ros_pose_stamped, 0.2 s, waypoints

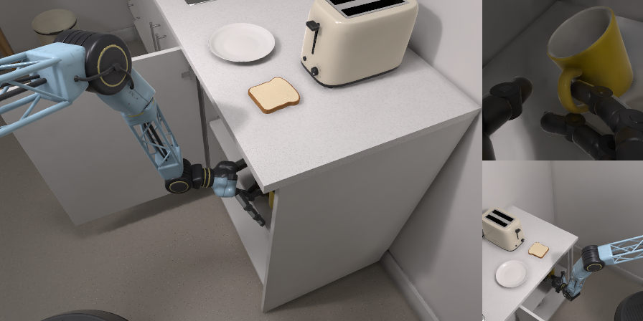R 768 -358 595, 48 -82 -31, -79 -24 -57, 38, tips 0 -44 176, 30 126 155, 0 17 178, -30 -12 159. Camera 74 -552 1583, 59 23 -77, 37 -93 0
pose: {position: {x: 0.7677, y: -0.3579, z: 0.5952}, orientation: {x: 0.539, y: -0.606, z: 0.574, w: 0.117}}
gripper: {position: 0.0378}
thumb: {thumb_x: 0.0000, thumb_y: -0.0442, thumb_z: 0.1760}
index: {index_x: 0.0303, index_y: 0.1263, index_z: 0.1552}
middle: {middle_x: 0.0000, middle_y: 0.0169, middle_z: 0.1778}
ring: {ring_x: -0.0303, ring_y: -0.0120, ring_z: 0.1595}

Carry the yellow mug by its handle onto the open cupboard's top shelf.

pose: {position: {x: 0.7529, y: -0.3546, z: 0.5955}, orientation: {x: 0.539, y: -0.605, z: 0.574, w: 0.117}}
gripper: {position: 0.0377}
thumb: {thumb_x: 0.0000, thumb_y: -0.0444, thumb_z: 0.1759}
index: {index_x: 0.0303, index_y: 0.1251, index_z: 0.1563}
middle: {middle_x: 0.0000, middle_y: 0.0168, middle_z: 0.1778}
ring: {ring_x: -0.0303, ring_y: -0.0116, ring_z: 0.1595}
